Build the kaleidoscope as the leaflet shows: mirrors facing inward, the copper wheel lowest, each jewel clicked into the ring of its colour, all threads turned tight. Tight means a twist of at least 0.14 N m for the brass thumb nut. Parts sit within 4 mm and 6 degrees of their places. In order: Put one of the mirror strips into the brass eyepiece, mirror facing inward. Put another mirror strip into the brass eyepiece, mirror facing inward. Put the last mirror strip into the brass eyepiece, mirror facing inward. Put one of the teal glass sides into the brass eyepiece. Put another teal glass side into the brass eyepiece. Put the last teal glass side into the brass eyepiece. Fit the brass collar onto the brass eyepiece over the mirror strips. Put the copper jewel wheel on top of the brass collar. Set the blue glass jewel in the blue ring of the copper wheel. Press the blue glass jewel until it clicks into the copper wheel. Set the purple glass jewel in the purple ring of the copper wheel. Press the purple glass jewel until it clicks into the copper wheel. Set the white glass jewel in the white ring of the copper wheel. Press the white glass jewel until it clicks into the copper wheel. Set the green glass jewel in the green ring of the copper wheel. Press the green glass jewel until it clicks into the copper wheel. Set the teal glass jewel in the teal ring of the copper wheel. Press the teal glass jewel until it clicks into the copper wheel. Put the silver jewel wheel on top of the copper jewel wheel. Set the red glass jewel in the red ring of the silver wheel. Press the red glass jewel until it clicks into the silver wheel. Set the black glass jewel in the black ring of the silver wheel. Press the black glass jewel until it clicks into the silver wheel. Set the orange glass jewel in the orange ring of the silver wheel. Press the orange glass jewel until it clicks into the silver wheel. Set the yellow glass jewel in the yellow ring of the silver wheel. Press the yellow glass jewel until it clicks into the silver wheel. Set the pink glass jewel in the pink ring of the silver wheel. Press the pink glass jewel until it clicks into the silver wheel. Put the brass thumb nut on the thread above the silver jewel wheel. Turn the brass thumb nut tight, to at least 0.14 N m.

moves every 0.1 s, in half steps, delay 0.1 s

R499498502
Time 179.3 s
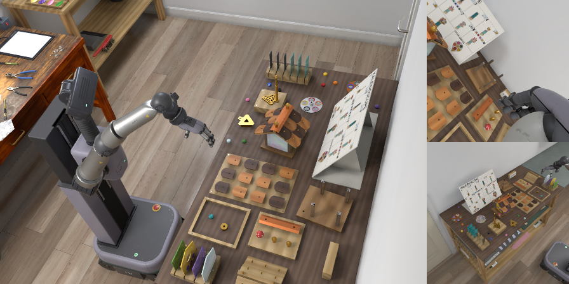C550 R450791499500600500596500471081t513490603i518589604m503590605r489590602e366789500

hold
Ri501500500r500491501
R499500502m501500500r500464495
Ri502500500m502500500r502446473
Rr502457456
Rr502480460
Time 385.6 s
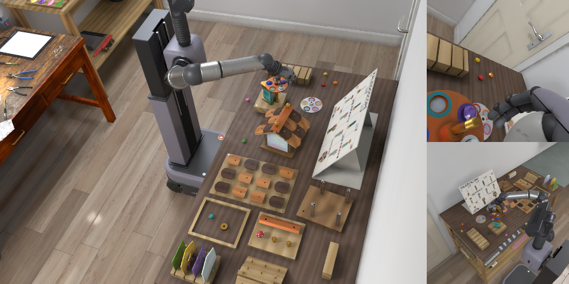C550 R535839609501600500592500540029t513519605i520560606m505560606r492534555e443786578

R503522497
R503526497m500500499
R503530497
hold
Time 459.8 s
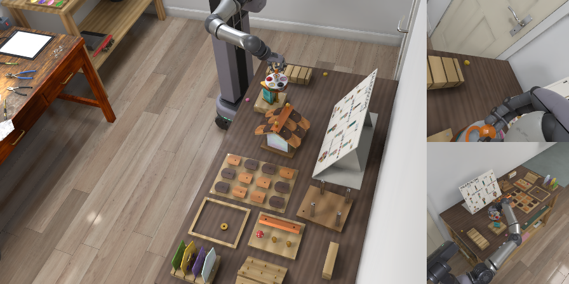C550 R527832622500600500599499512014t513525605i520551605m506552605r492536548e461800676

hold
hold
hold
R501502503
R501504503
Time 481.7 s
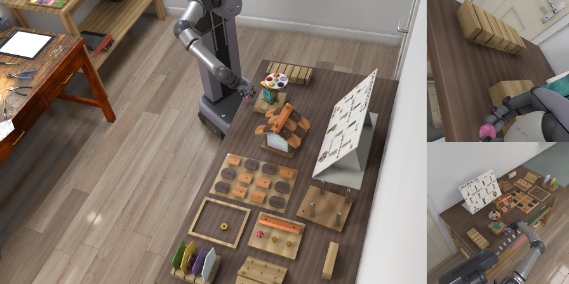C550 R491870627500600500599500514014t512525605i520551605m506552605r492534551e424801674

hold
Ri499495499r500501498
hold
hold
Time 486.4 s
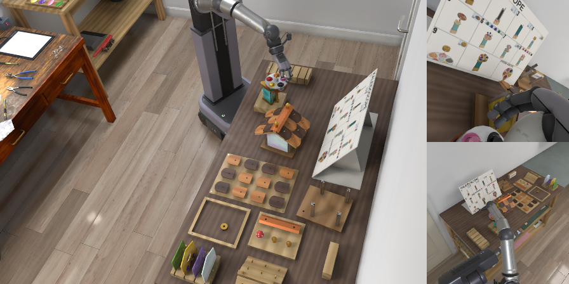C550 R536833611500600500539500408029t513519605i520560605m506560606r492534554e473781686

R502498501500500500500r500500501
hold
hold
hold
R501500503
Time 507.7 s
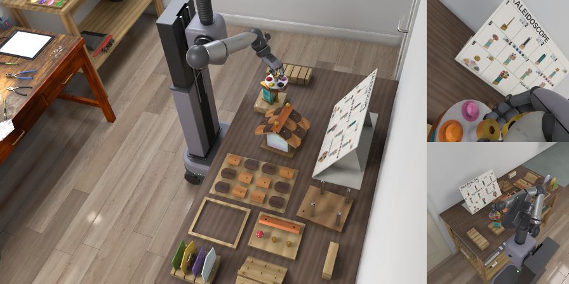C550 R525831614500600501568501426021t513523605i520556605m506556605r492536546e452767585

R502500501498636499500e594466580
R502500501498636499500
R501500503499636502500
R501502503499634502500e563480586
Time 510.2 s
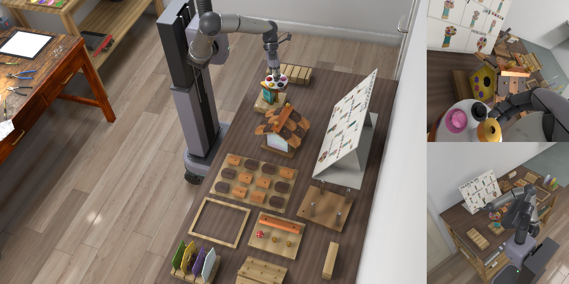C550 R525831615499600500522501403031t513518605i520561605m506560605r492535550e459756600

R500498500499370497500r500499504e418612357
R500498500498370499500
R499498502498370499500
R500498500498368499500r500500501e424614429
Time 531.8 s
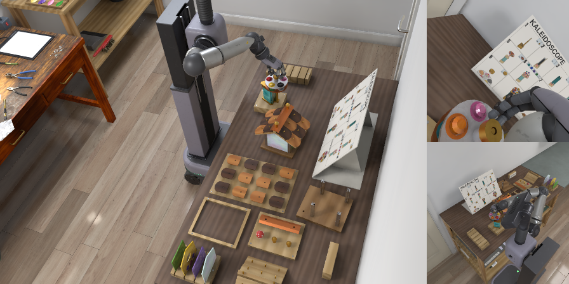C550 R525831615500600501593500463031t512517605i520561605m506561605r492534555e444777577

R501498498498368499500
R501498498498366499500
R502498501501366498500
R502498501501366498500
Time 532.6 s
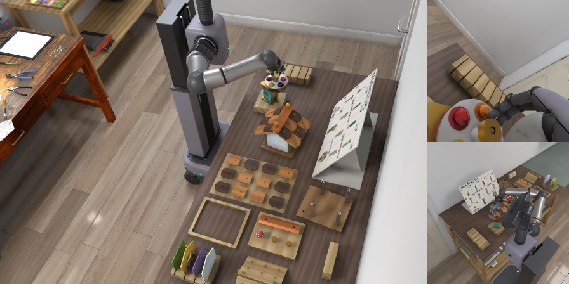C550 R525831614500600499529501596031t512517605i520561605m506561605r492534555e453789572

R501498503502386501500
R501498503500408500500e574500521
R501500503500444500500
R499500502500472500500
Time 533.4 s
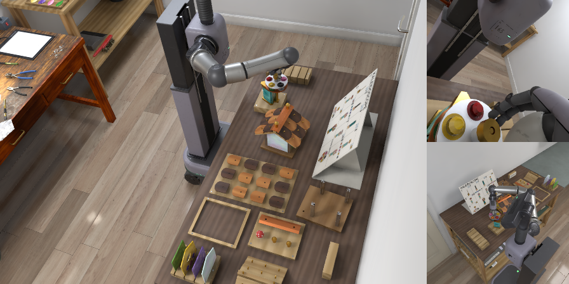C550 R526831614500600500459500591031t512517605i520561605m506561605r492534555e467789576

R498498504498502499500t500505500i500495500m500495500
R498498504498506499500
R498498504500510500500t500505500i500495500m500495500
R498498504500514500500t500502500i500495500m500495500
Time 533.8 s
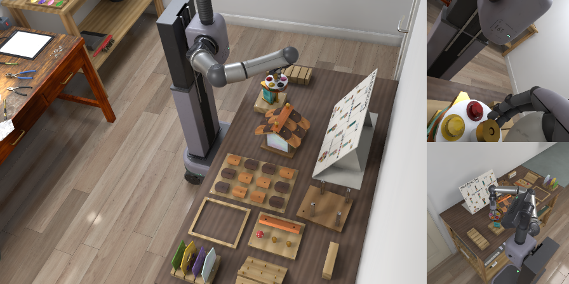C550 R526831614500600500460500592025t512520605i520557605m506558605r492534555e467789576

R499500502500528500500i500499500m500499500
R499500502500548500500t501508498i500498499m499498499r500500499
R499500502500576500500t502513496i499496498m499496498r500500497
R499498502501602498500t503515496i499494498m499494498
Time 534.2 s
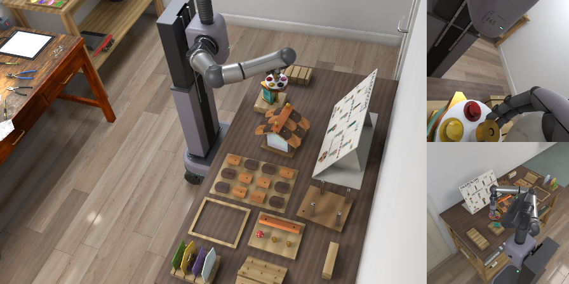C550 R526831614500600500474500597022t511521605i520556606m506556605r492534555e463789574

R498498504501620498500i499493498
R498498505501628498500i499492498m500494498r500500498
R498498505500632500500r500500498e413514490
R499498506501632498500r500500498
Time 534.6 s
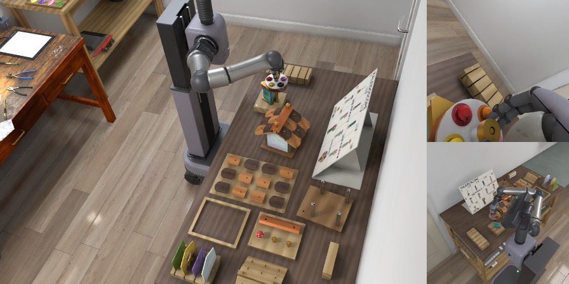C550 R526831614500600499547501588020t511523604i520556605m505555605r492534552e445790571

R500498504501632498500
R500498504501630498500r500500498
R500498504501628498500
R500498504501630498500e519446521
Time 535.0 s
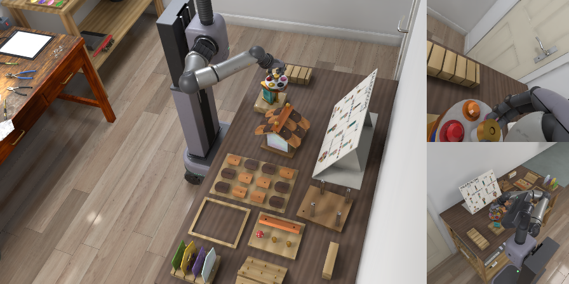C550 R526831614500600499592501540020t511523604i520555605m505555605r492534550e438789571

R501498503499632497500t504513497r500501498
R502498501499634497500
R502498501498634499500e584402567
R502498501498634499500
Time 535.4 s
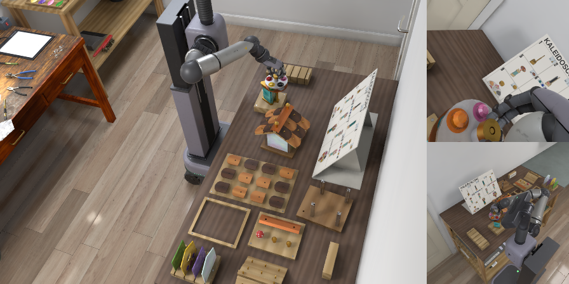C550 R525831614500600501590501457020t511523604i520556605m505555605r492535548e447773579

R503498503498634499500t504513496r500501499
R501498503497634501500e601438588
R501498503497634501500
R501498503497634501500
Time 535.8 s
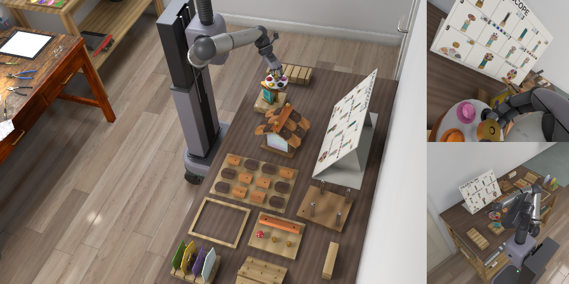C550 R526832614501600501542501409020t511523604i520556605m505555605r492536547e459763590

R501498503497634501500
R501498503497634501500e569486576
R501498503499626502500e554480587
R501498503499606502500e539476591
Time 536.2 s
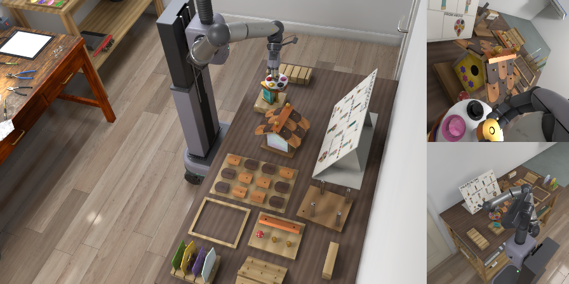C550 R526832614501600500466501406020t512523604i520556605m505555605r492536547e473759603

R501496503500578500500e525480578
R501496503500544500500
hold
hold
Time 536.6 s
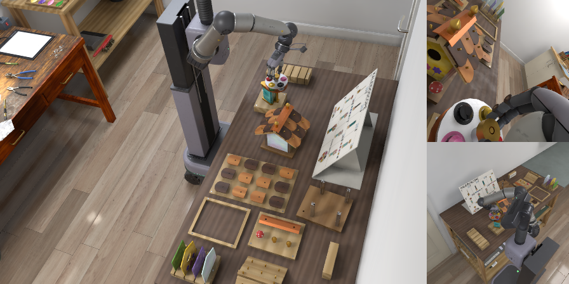C550 R526832614500600500423500436020t512523604i520556605m505555605r492536547e478756616

hold
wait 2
R501498503498494499500t502507499i499495499m500497499
R501498503498488499500t500501500i500499500m500499500
R500498504500480500500t500499500i500501500m500501500
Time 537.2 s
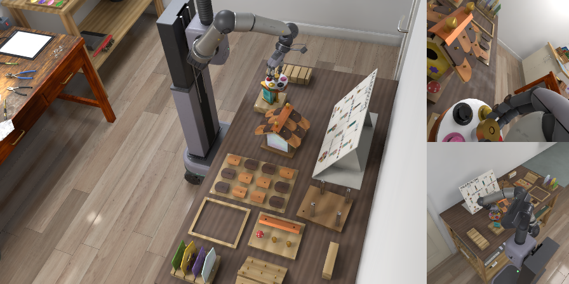C550 R526832614500600500423500436021t512523604i520556605m505555605r492536547e478756616

R500498504500472500500t500497500i500503500m500503500
R501498503500454500500t500496500i500503500m500504500
R501498503500434500500e472488490
R499500502500406500500i500502500
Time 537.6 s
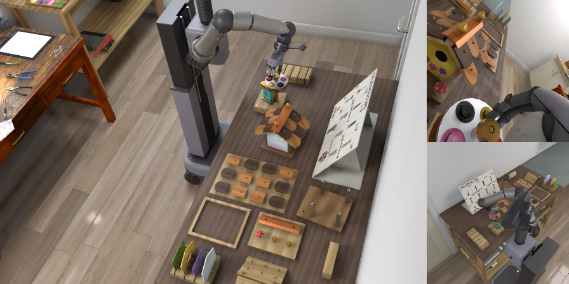C550 R526831614500600500434500425026t512520604i520559606m505559605r492536547e476754617

R499498502500386500500i500501500e438486462
R498498504500372500500r500499502
R498498504499366502500m500501500r500499504e422518405
R498500504500364500500r500498505e422554365
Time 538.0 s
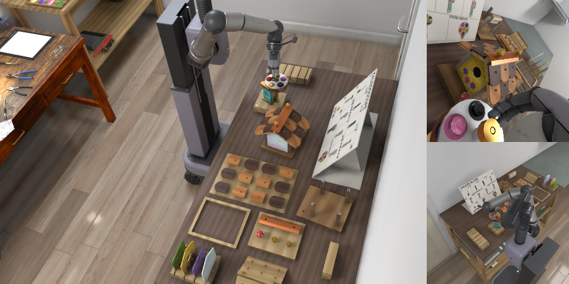C550 R526831614500600500489500401030t512518604i520561606m505560606r492536547e467752611

R499500502498364499500r500499505e420588343
R500500500499364497500e415612351
R500498500498364499500t501499500r500500503e412626372
R498498499498366499500
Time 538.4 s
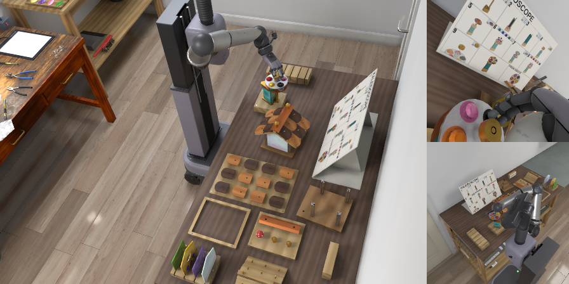C550 R526832615500600500564501424030t512518604i520561606m505561606r492534553e453764588

R498498499498366499500r500500502
R500500500500366500500
R500500500500368500500
R502500501500368500500
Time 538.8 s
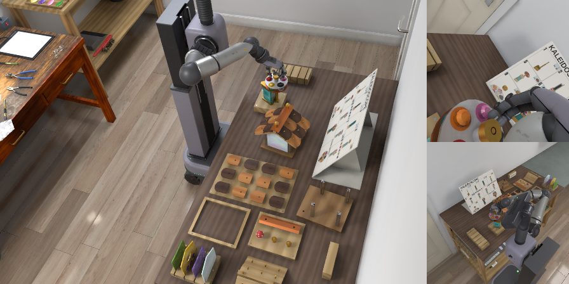C550 R525832615499600500600501502031t513517604i520561606m505561606r492534555e438787572

R503498499499370497500
R503498499499368497500
R502498501501364498500
R501498503501362498500
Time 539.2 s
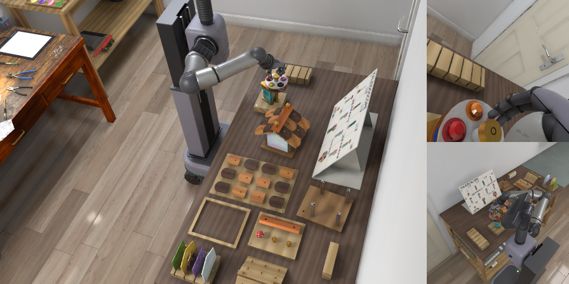C550 R525832614499600499571501571031t513517604i520561606m505561606r492534555e443790571

R503498503503362499500
R503498503503362499500
R503498503500362500500e610492529
R500498504500362500500
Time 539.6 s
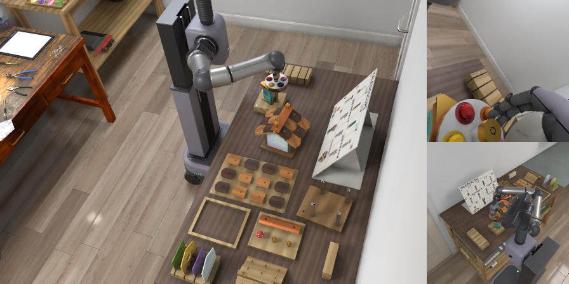C550 R526832614500600500498500600031t513517604i520561606m505561606r492534555e460788574

R500498504500364500500
R500498504500380500500
R501498503500402500500
R499498502500436500500
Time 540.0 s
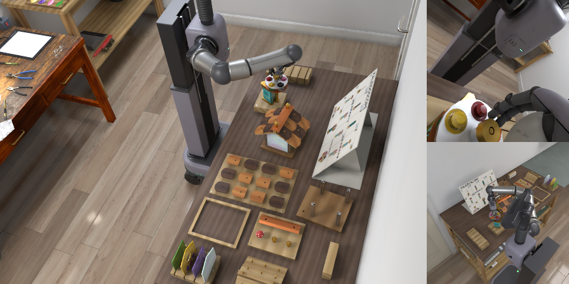C550 R526831614501600500435500576031t513517604i520561606m505561606r492534555e473788579

R499498502500466500500
hold
hold
hold
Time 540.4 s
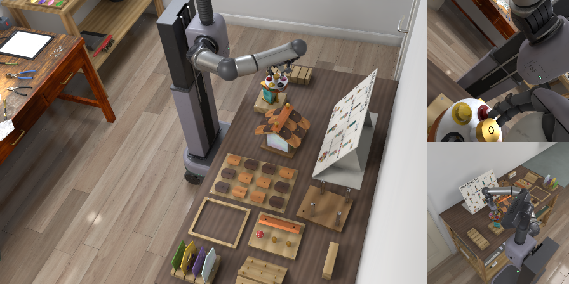C550 R526831614500600500416500554031t513517604i520561606m505561606r492534555e478787582

R499500502500504500500t500502500i500496500m500497500
R497498503500508500500t500505500i500494500m500494500
R497498503500514500500i500494500
R498498504500520500500t500504500m500494500
R499498502500538500500t500500499m500499499
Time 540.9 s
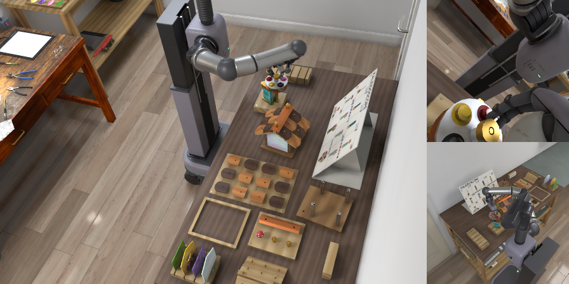C550 R526831614500600500419500558023t513521604i520556606m505557606r492534555e476787581

R499500502498560499500t501508498i499495498m500496498r500500499
R499500502498590499500t502516496i499491497m500493497r500500497e442506468
R499498502500614500500
R499498502500628500500
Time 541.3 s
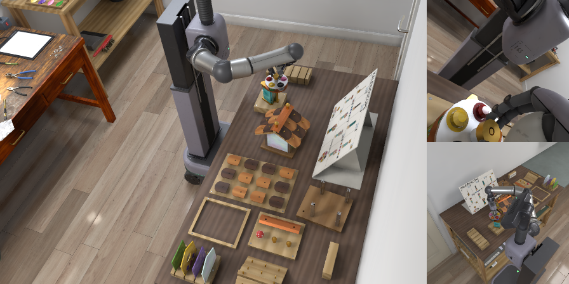C550 R526832614501600499447501585020t512522604i520555605m505555605r492534554e468788577

R498498504502634501500t503516495i498491497m500493497r500500498
R498498504500634500500t504518495i498490497m500492497r500500498e393516470
R498498504501634498500t505520494i498489497m500491497r500500498
R498498504501634498500r500500498
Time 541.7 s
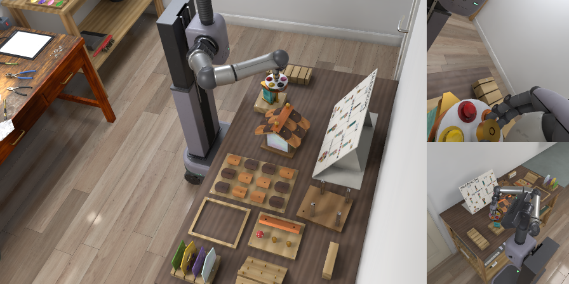C550 R526832614500600499522501598020t511523604i520555605m505555605r492534551e450789571

R498498504501634498500m500491496r500500498
R499500506501632498500i498488496m499490496r500501498
R499500506501630498500e457482508
R499498506501628498500
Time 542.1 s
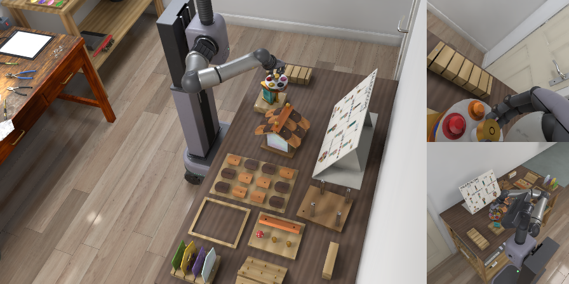C550 R526832614499600499579501561019t511523604i521555605m505555605r492534549e440789571

R500498504499628497500t506519493r500501499e508456517
R501498503499616497500
R501498503499602497500
R502498501499588497500
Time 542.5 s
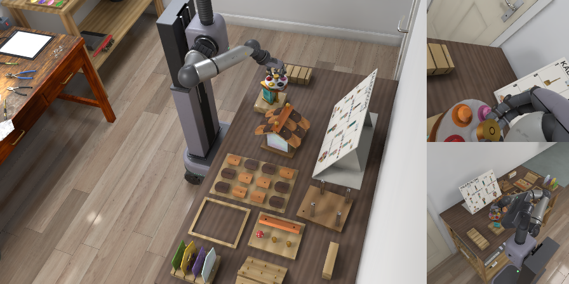C550 R526832614499600501599501485019t512523604i521555605m504554605r492536548e441780575

R502498501498582499500e550436541
R502498501498582499500
R501498503497582501500
R501498503497580501500
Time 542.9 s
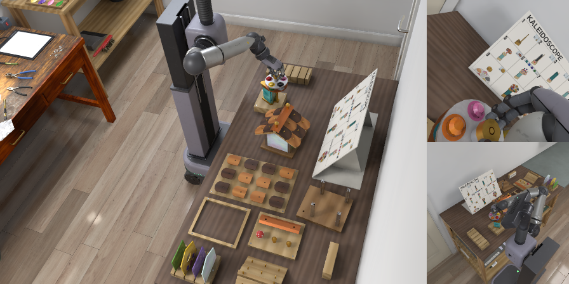C550 R526832614500600501584501445019t512523604i521555605m504554605r492536548e447772580

R501498503497580501500e563454556
R501498503497580501500
R501498503497580501500
R501498503497580501500e558476552
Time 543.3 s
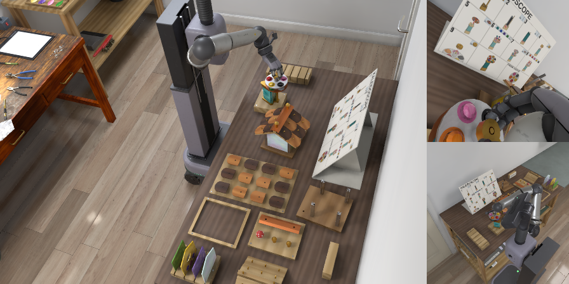C550 R526832614500600501544501410019t512523604i521555605m504554605r492536548e460762592

R501498503497580501500
R501498503497580501500
R501498503497580501500
R501496503498580499500
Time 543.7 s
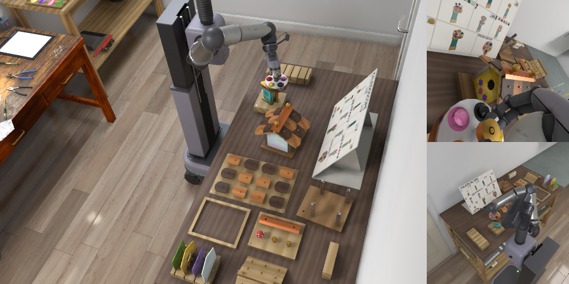C550 R526832614500600500505500400019t512523604i521555605m504554605r492536548e467760598

R501496503500580500500t508519494i497488496r500501499
R501496503500580500500
R500498504499580502500e534488552
R500498504499566502500t511520493e525484557
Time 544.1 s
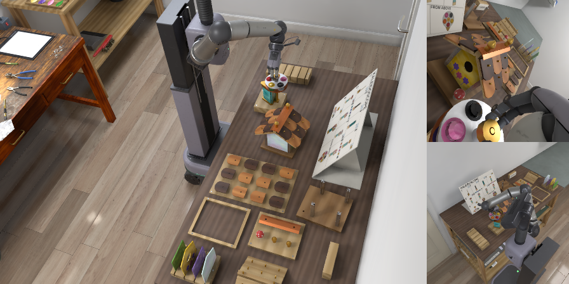C550 R526832614501600500454501411019t508523603i521554605m505555605r492536547e475758606

R500498504500494500500e497502497
Rt513520493
R499498502
hold
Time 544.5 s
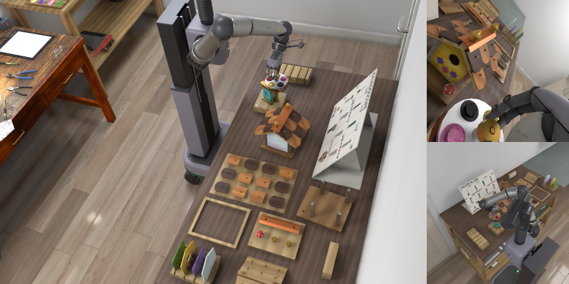C550 R526832614500600500449500414019t510523603i520554605m505555605r492537547e475759606

hold
hold
R499498502500512500500t512520493
R499498502500522500500t512526490i497485495m500488495e507496514
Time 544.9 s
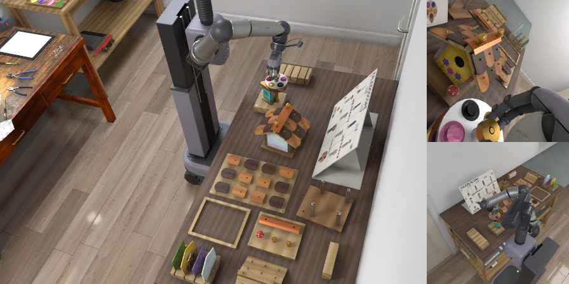C550 R526832614500600500451500413019t510523604i520554605m504554605r492537547e475759606

R501498503500522500500t512527489i497484494
R501498503m500487494
Rt514527488
hold
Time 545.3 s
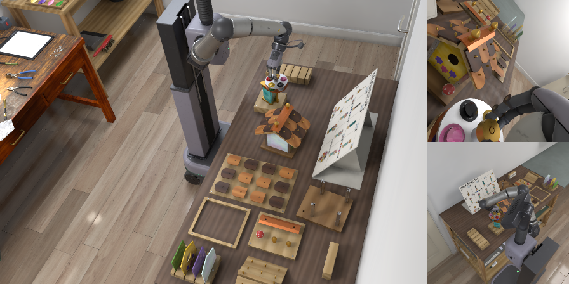C550 R525832614500600500443500418018t509524604i520554605m505555605r492537547e475758608

hold
Rt508514496i498492497m500493497
Rt500499500i500499500m500499500
Rt500498500i500501500m500501500
Rt501497500i500503500m500502500
Rt501497500i500504500m500504500
Rt502493500i500508500m500508500r500499502
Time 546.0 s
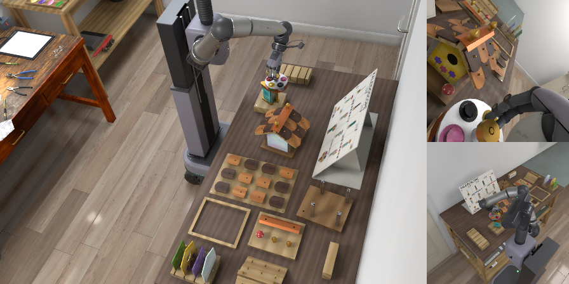C550 R526832614501600500442501418024t509521604i521557605m505557605r492537547e475758608

Rt502491501i499509500m500510500r500499504
Rt503493501m500507500r500499504
Rr500499505
Rr500499504
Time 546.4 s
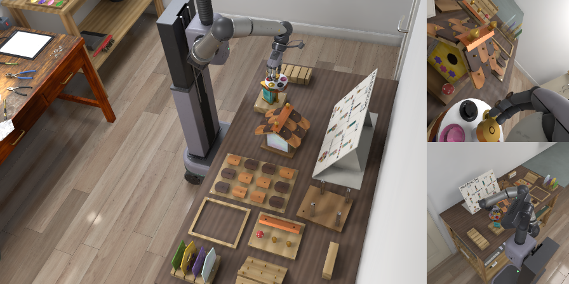C550 R526832614500600500442501418041t511512604i520566605m506567606r492535550e476758608

Rt501500500r500499504
hold
R499490502
R499474502
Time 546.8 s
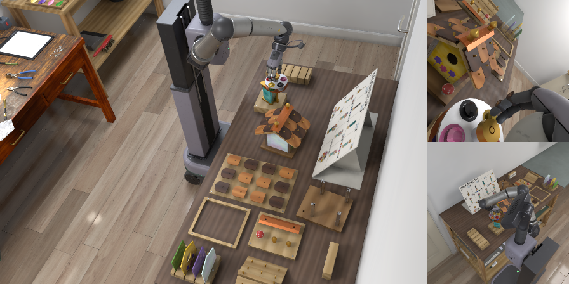C550 R526832614500600500442501418042t512512604i520566605m506567606r492534555e476758608

R499450502
R499428502
R499414502
R499408502e470472528
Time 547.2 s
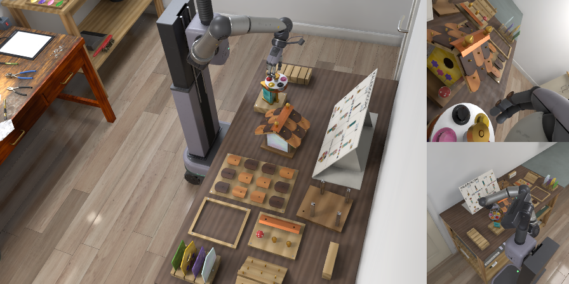C550 R526825614501600500442501418042t512512604i520566605m506567606r492534555e473756609

R499414502
R499426502
R499446502
R499470502
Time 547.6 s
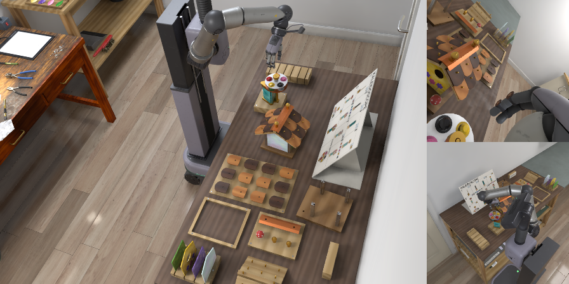C550 R525809614501600500442501418042t512512604i520566605m506567606r492534555e468752613

hold
hold
R501498503
hold
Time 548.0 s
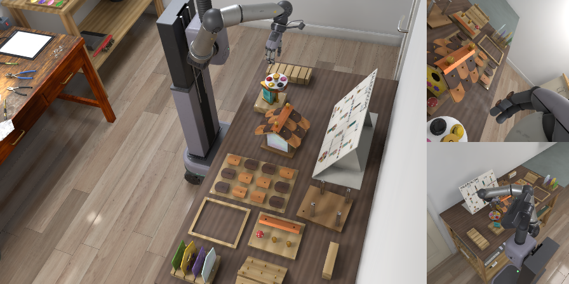C550 R525807614500600500442501418042t512512604i520566605m506567606r492534555e467751614

hold
hold
hold
hold
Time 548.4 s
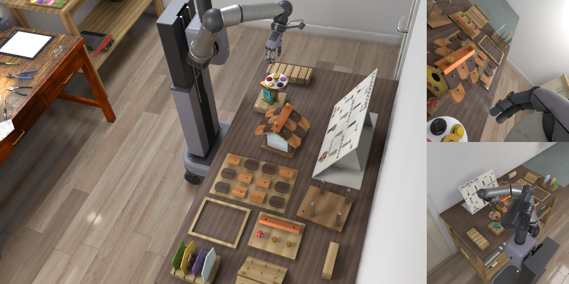C550 R525807614500600500442501418042t512512604i520566605m506567606r492534555e467751614

hold
hold
hold
hold
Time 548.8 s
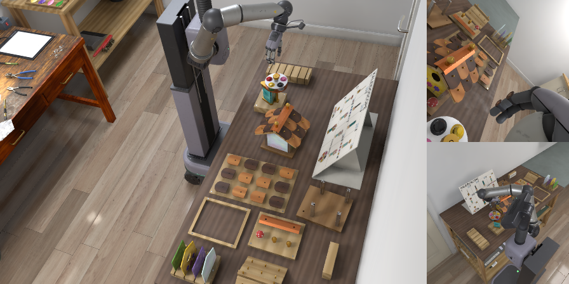C550 R525807614500600500442501418042t512512604i520566605m506567606r492534555e467751614

done
